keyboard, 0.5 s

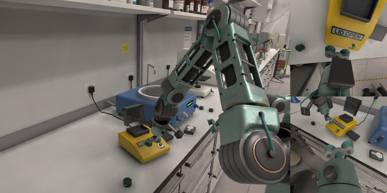R 282 400 810, -90 41 11, -2 -31 95, 40. L 41 458 777, -23 93 30, 79 0 61, 40. Camera 1452, 1 32 95, 100 -2 0

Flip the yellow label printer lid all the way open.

L> a1 f3 w1
